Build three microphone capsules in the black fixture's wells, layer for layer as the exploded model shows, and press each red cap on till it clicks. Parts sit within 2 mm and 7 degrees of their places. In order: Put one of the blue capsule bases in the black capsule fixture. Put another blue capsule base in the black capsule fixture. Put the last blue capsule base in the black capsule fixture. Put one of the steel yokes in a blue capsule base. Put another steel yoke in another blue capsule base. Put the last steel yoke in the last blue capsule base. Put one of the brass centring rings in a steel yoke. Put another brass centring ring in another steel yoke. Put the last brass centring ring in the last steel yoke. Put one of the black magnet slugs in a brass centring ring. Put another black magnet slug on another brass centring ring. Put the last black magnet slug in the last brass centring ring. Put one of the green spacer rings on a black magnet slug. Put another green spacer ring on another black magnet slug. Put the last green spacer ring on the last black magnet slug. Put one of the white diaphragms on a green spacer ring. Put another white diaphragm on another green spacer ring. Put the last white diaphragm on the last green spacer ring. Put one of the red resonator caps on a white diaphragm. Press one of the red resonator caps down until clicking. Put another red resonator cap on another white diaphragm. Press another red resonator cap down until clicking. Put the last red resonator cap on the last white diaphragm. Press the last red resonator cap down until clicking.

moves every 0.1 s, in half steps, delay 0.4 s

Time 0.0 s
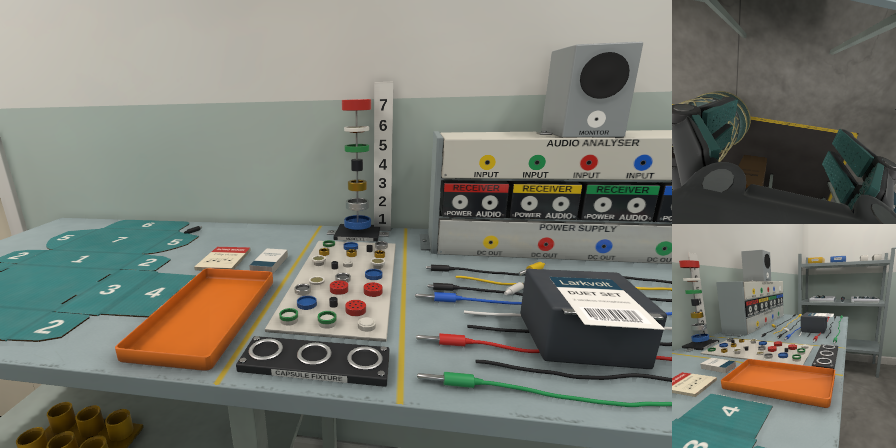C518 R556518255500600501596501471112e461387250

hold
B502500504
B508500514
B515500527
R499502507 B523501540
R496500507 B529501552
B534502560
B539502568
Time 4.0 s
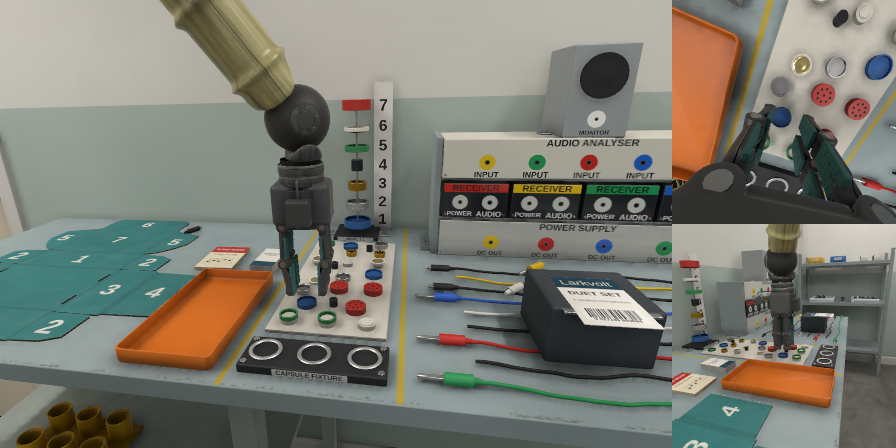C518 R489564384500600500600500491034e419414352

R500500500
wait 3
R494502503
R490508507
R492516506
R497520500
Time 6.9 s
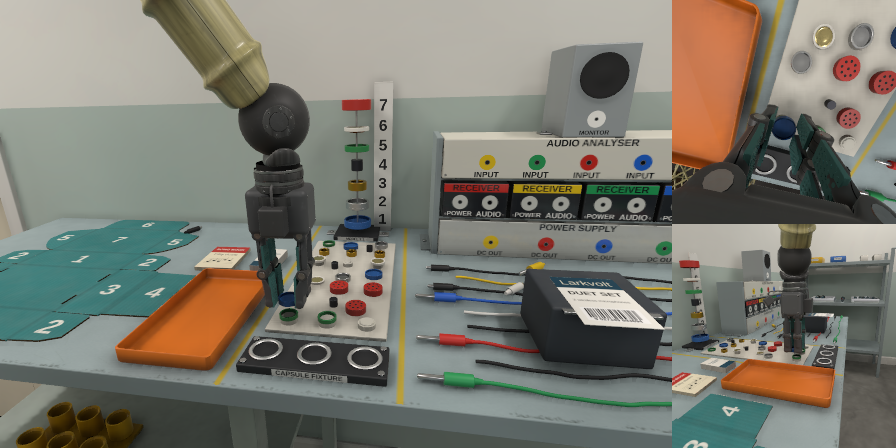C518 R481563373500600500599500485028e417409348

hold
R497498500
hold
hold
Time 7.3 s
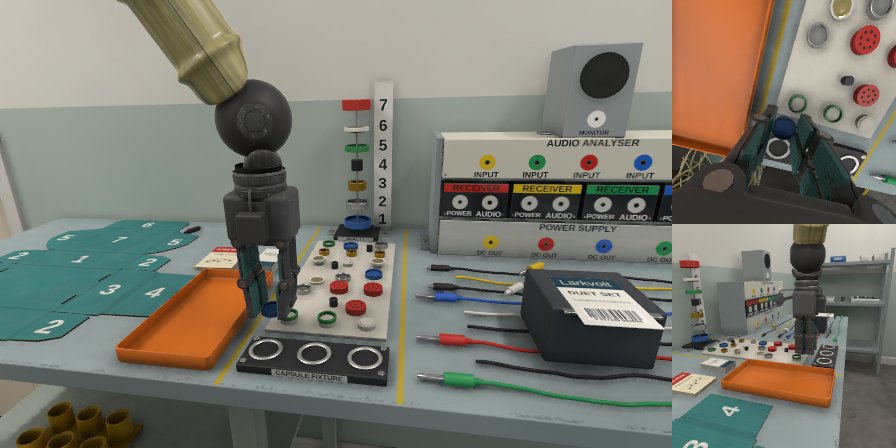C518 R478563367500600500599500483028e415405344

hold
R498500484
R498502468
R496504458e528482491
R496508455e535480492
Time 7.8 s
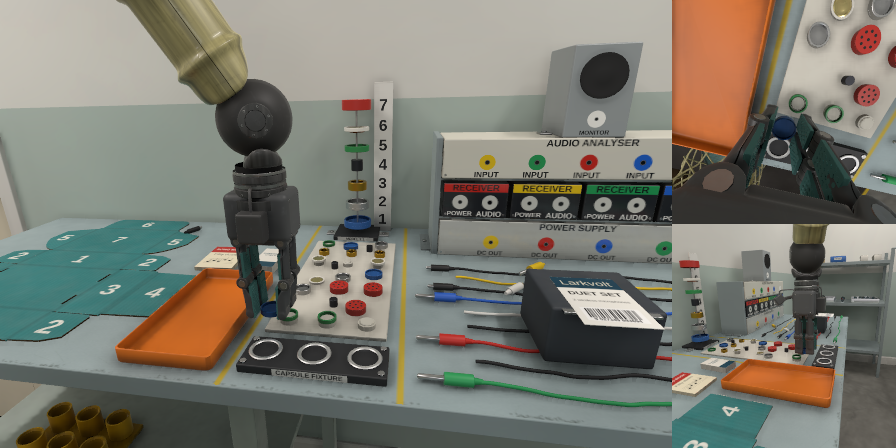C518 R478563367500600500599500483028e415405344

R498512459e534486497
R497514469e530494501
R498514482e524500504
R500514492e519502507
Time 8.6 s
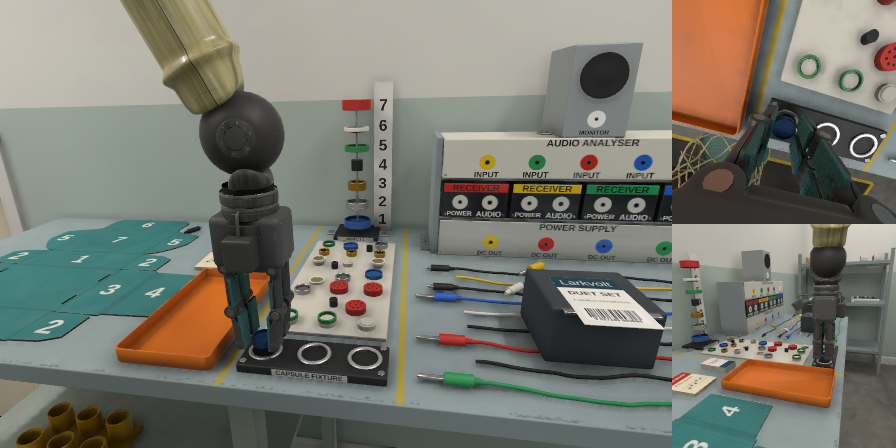C518 R477566354500600500599500483028e425401343

Re504502501
hold
hold
hold
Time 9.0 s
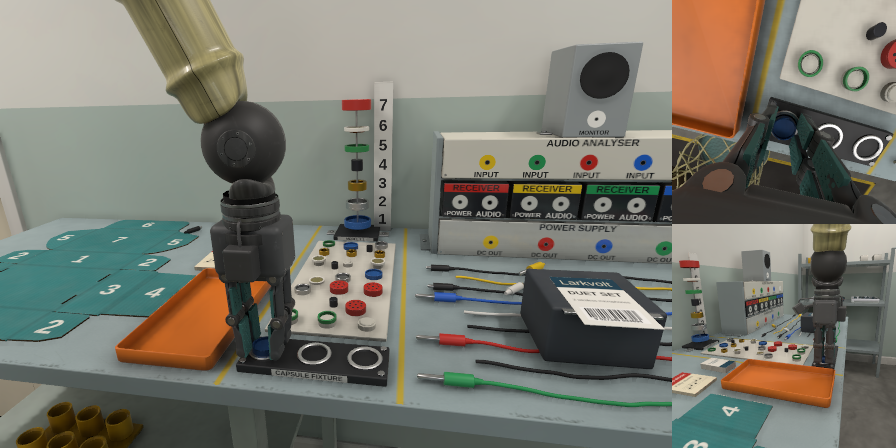C518 R477568354500600500599500483028e427402344

R499502499500500500505
hold
hold
hold
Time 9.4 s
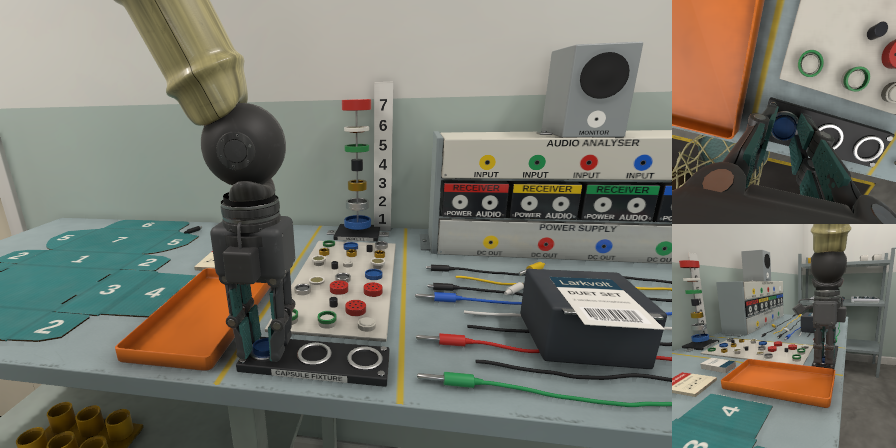C518 R477569354500600500599500483028e428402344

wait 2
R500486500
R500472503
R507470515
R520476531e476506502
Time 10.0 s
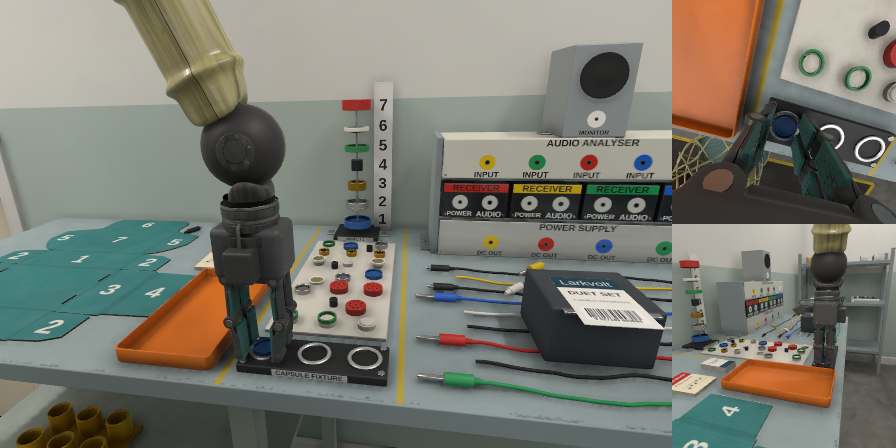C518 R477569354500600500599500483033e428402344

R538484553e486518514
R549490567e493528524
R554494577e501538531
R558496584e509542534
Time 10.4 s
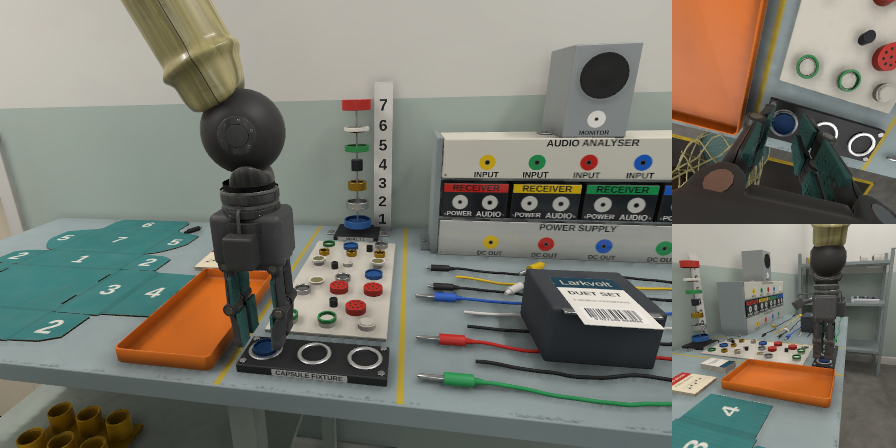C518 R478564355500600500599500483033e423401342

R562498585e518544536
R562500585e520544536
R561502587e526544536
R558504584e530546535
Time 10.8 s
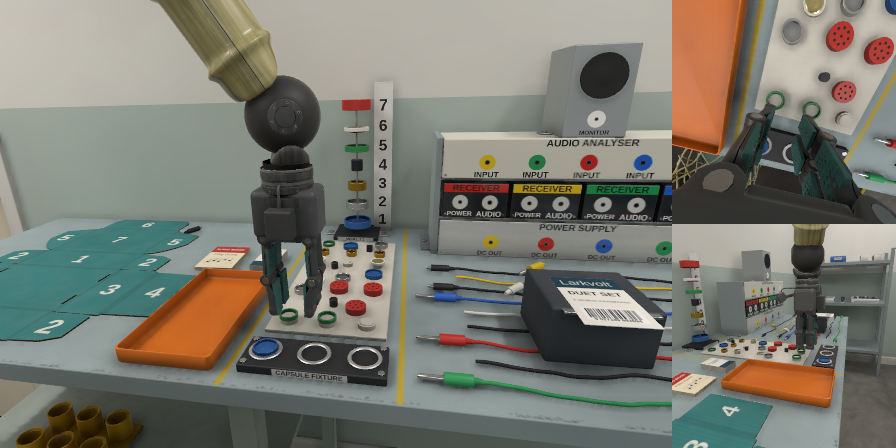C518 R487562369500600500599500483033e421406347

R555508581e535546533
R552512573e534546531
R542514560e532540525
R531516546e527534521
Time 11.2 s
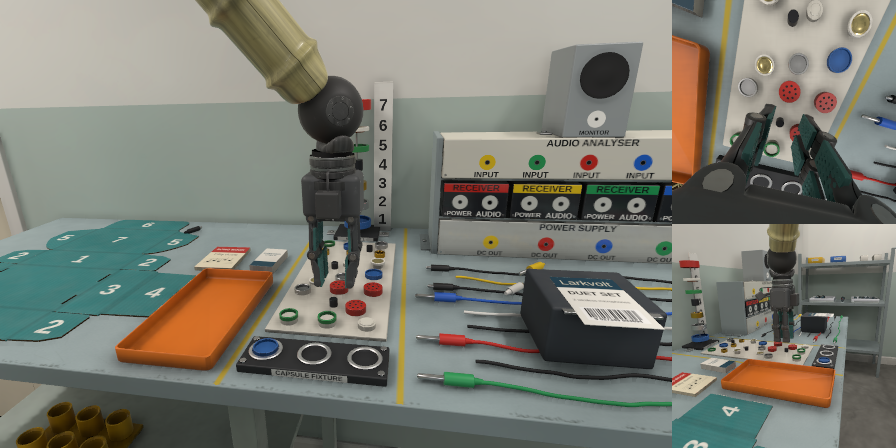C518 R501562388500600499599500483033e425417355

R520512531e519522512
R512508517e513512507
R504502507
hold
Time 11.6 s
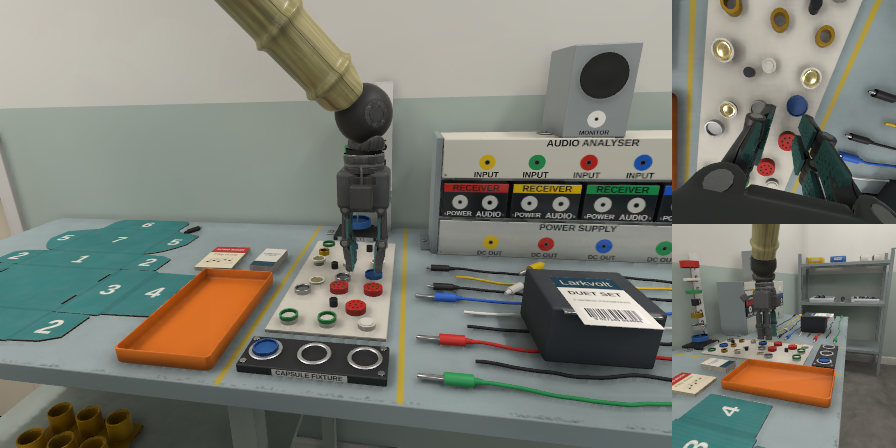C518 R512564404500600499599500483033e432427362

hold
hold
hold
R497504497
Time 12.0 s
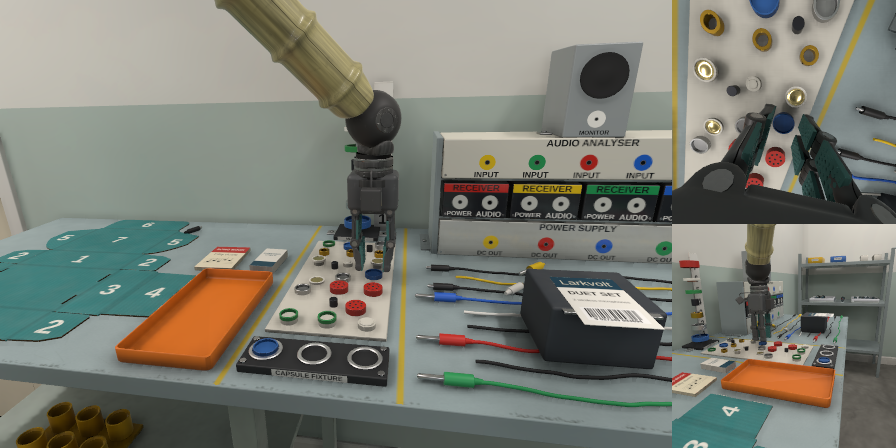C518 R516566409500600500598500483033e435431364

R499508496
R499512496
R499512499
R499510499
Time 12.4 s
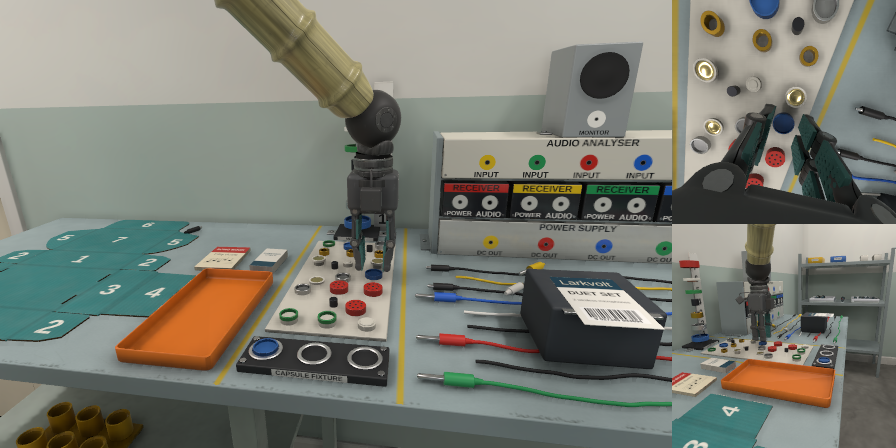C518 R516566409500600500599500483033e435431364

R500508500
R500506500
hold
hold
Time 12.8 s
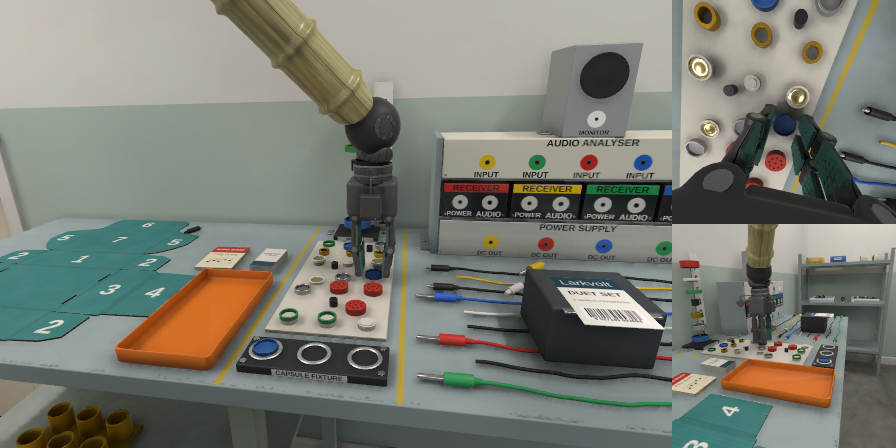C518 R515569408500600500599500483033e435432365

R500498497500500500493
hold
hold
hold
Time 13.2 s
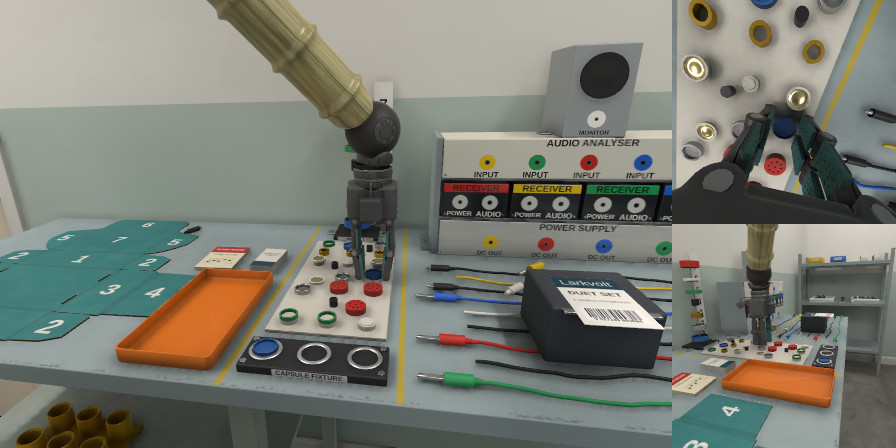C518 R515570408500600500599500483033e436433365

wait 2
R499480501
R497462497e490476487
R490460485e488468483
R481472468e484468482
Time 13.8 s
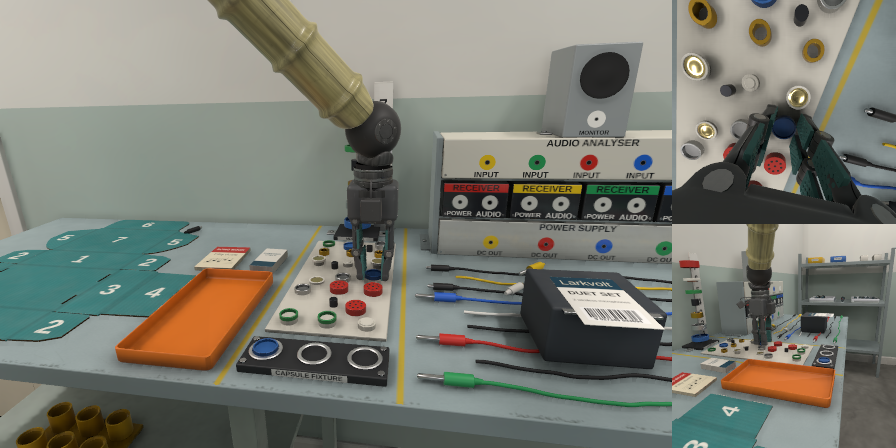C518 R516570408500600500599500483028e436433365

R474482450e478464479
R466488434e477458475
R459490422e478454471
R456494416e480454469
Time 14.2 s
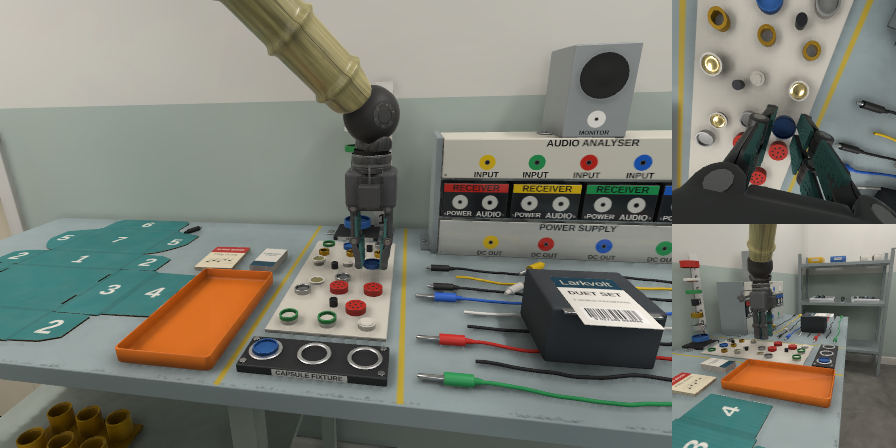C518 R514564406500600500599500483028e434429363

R455498415e482456469
R456500416e487460471
R458504420e492464473
R462506427e500468477
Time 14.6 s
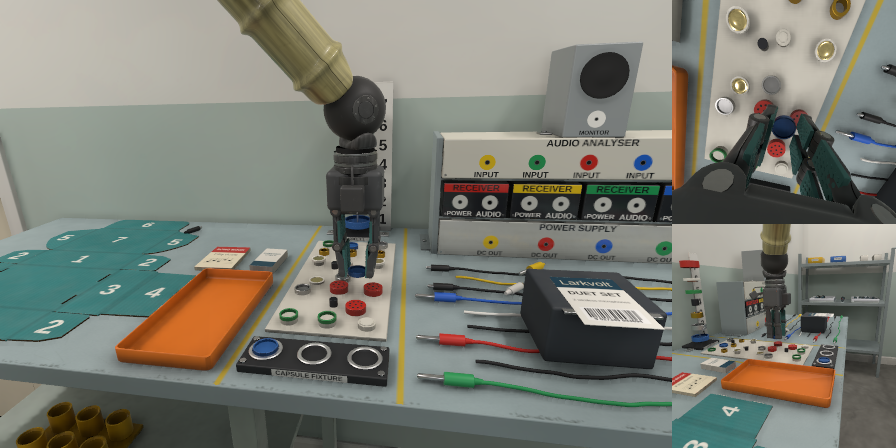C518 R507561391500600501599500483028e430419357

R469506440e503476483
R475508454e504482487
R484506471e506490491
R490504482e503496497
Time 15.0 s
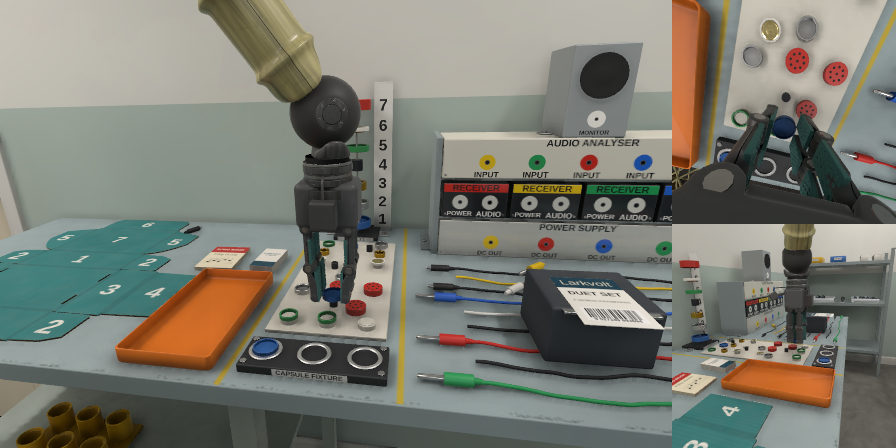C518 R497562373500600501599500483028e427410350

R496502490e500498500
hold
hold
hold
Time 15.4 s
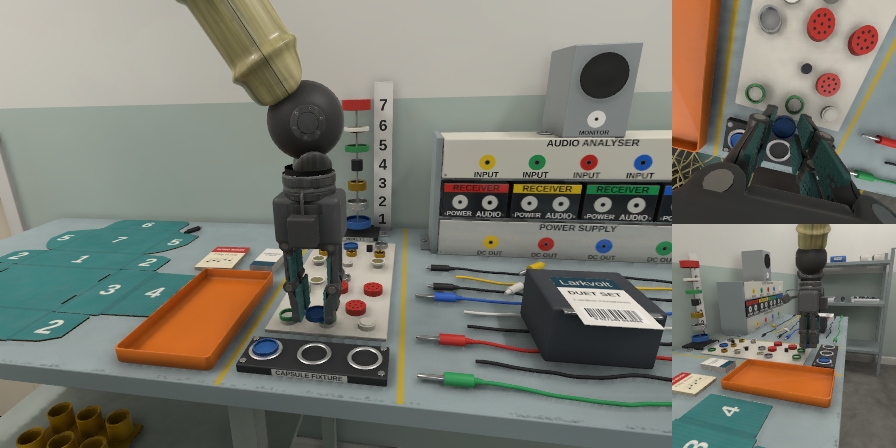C518 R493563364500600500599500483028e429405347

hold
R500500486
R499502472
R499504460e528482488
R499504455e535482487
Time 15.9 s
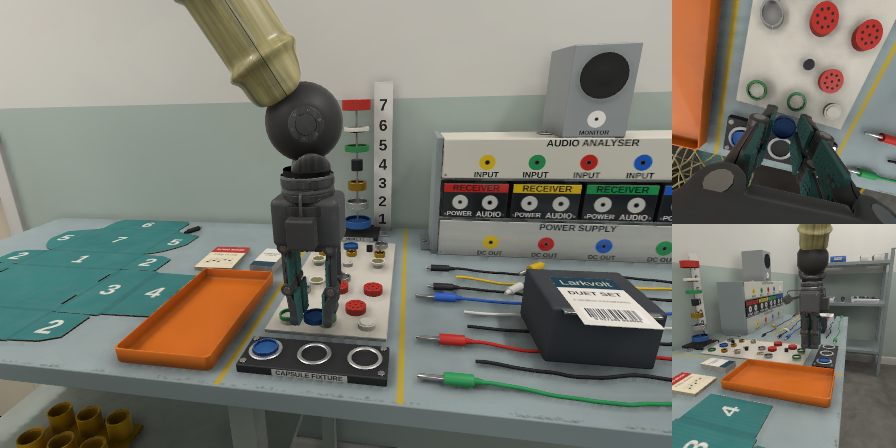C518 R492564364500600500599500483028e429405347

R501508459e537484491
R501510470e532492495
R500510483499500499500e523498500
R500510492e514502503
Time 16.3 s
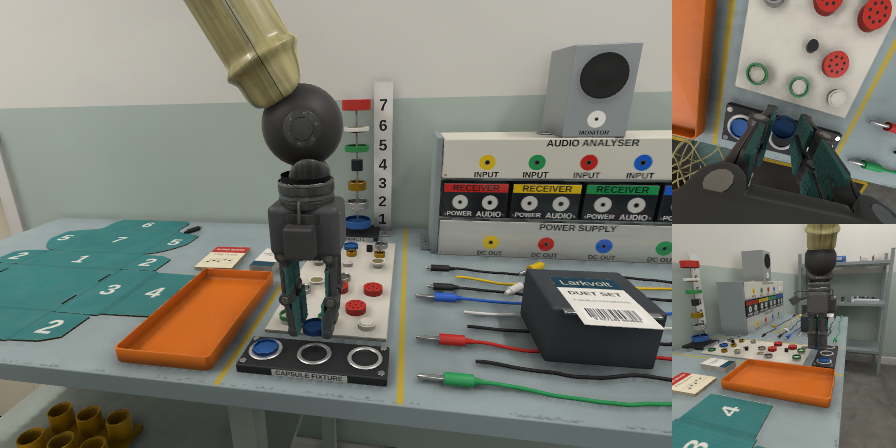C518 R492565357500600500599500483028e432403346

R500508497
R499508499
R499506501
R500506500
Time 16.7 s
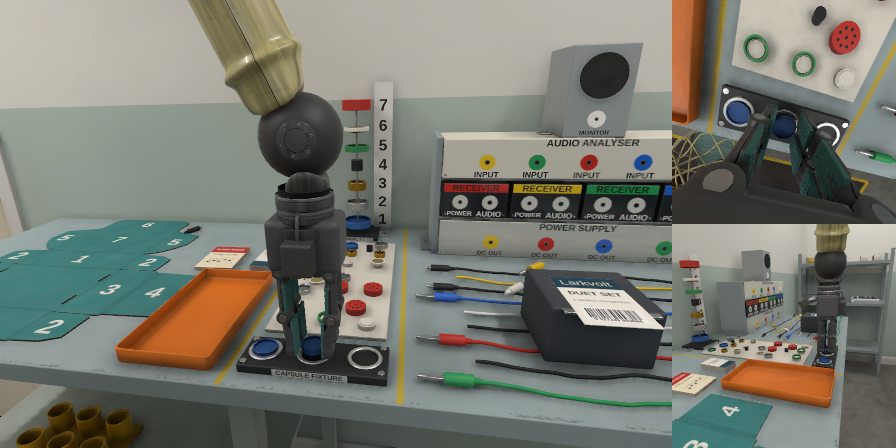C518 R492567352500600500599500483028e440401344

hold
hold
R499500499
hold
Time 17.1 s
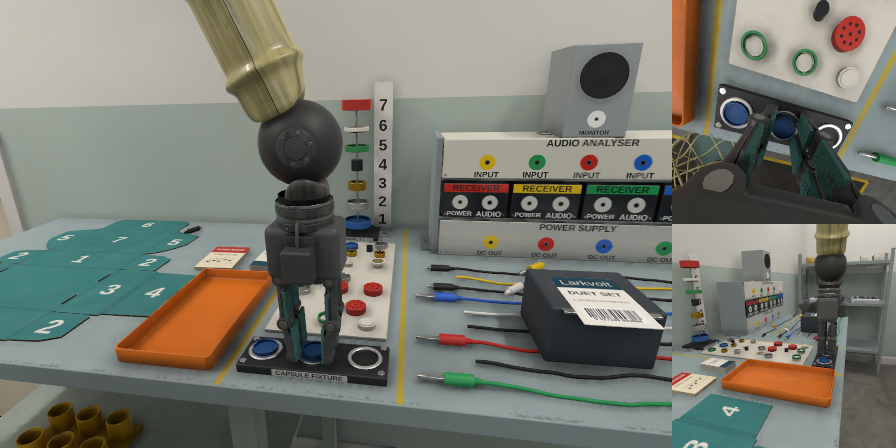C518 R492568352500600500599500483028e441402345

R500500500500500500505
hold
hold
R499498499
hold
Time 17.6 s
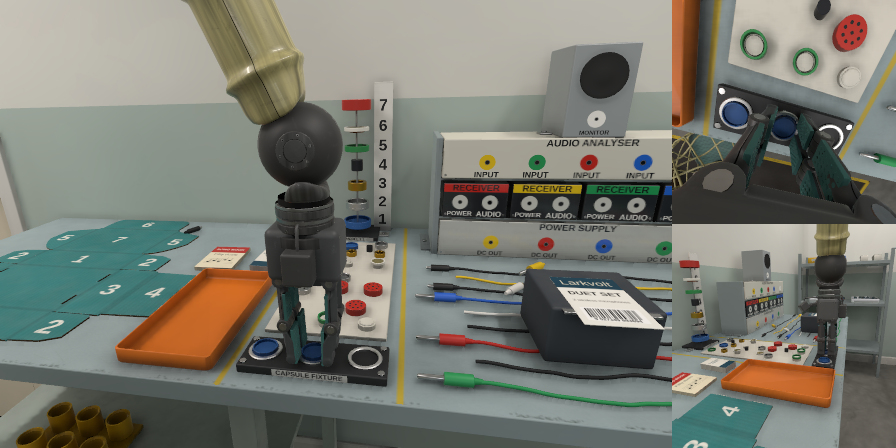C518 R492569352500600500599500483028e442402345

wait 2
R500486500
R500474503
R500470520
R504474540500498500500
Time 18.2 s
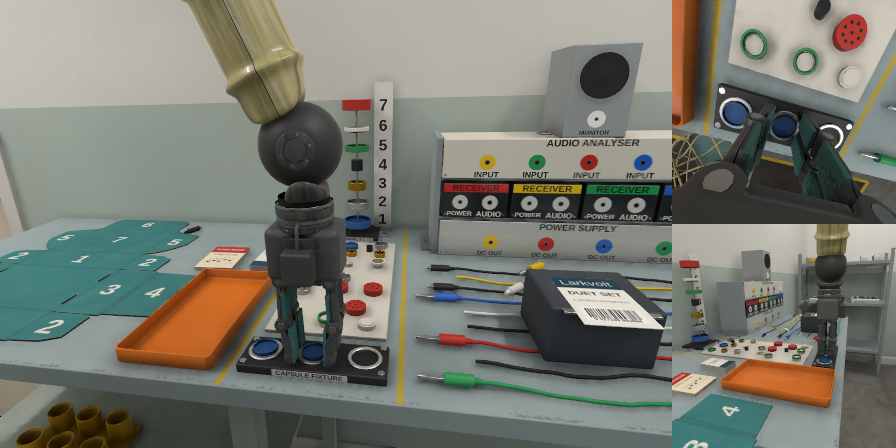C518 R492569352500600500599500483033e442402345

R508482564e456520514
R513490582500498500500e461530520
R516494596e462540528
R515496606500498500500e471546530
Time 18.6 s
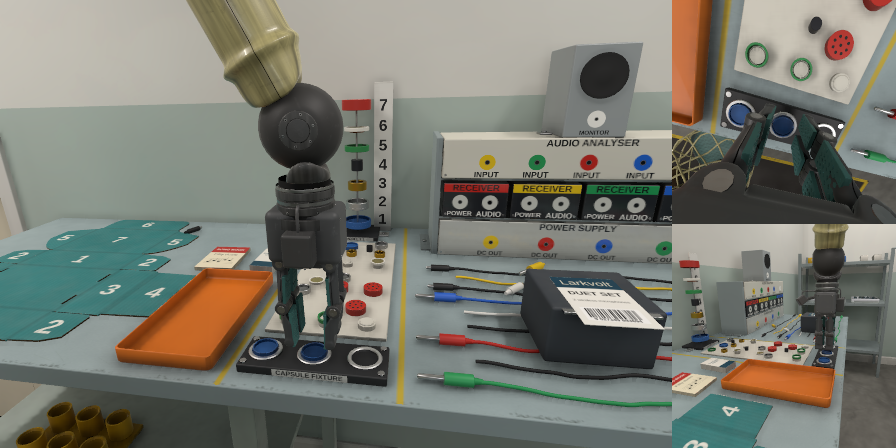C518 R493564355500600500599500483033e436401344

R515498609e481546531
R516500607501498499500
R516500604503498500500
R516500607503498500500e502546530
